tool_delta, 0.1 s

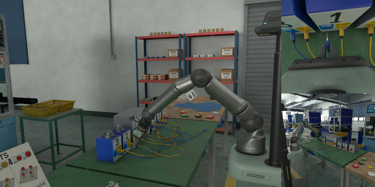R -50 533 1435, -38 91 17, 41 0 91, 12. Base. Camera 587, 0 15 99, 100 3 0

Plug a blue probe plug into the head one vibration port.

R506501503500500500488 B500500500
